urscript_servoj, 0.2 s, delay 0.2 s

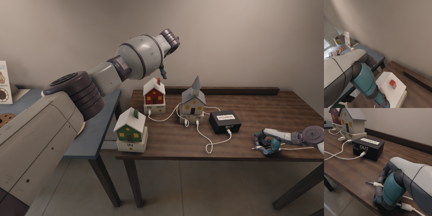R joints 13 61 -9 81 94 -49 -18, 594 -564 -1, -5 37 -93, 99 13 0, 0, tips 24 42 132, 27 70 135, 9 54 82. L joints 91 3 -73 49 32 -93 105, 950 -18 277, 19 -10 -98, -51 -86 -1, 119, tips 22 14 152, 30 -128 154, 6 -130 155. Torso joints 553. Base. Camera 134 -6 702, 76 -6 -64, -8 -100 0
servoj([0.2261, 1.0583, -0.1596, 1.4192, 1.6442, -0.8568, -0.3169]) # right
rq_move(255) # right
set_thumb([0.024, 0.042, 0.132]) # right
set_index([0.027, 0.070, 0.135]) # right
set_middle([0.009, 0.054, 0.082]) # right
servoj([1.5828, 0.0462, -1.2758, 0.8639, 0.5616, -1.6253, 1.8240]) # left
rq_move(0) # left
set_thumb([0.022, 0.014, 0.152]) # left
set_index([0.030, -0.128, 0.154]) # left
set_middle([0.006, -0.130, 0.155]) # left
set_torso([0.553])
set_base([0.000, 0.000, 0.0000])

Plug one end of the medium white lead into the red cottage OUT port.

servoj([0.2222, 1.0674, -0.1543, 1.4307, 1.6458, -0.8591, -0.3065]) # right
set_thumb([0.025, 0.049, 0.130]) # right
set_index([0.029, 0.063, 0.131]) # right
set_middle([0.009, 0.055, 0.081]) # right
servoj([1.5833, 0.0474, -1.2755, 0.8666, 0.5613, -1.6264, 1.8247]) # left
rq_move(15) # left
set_thumb([0.022, 0.004, 0.154]) # left
set_index([0.030, -0.124, 0.155]) # left
set_middle([0.006, -0.126, 0.155]) # left
set_base([0.000, 0.000, 0.0004])
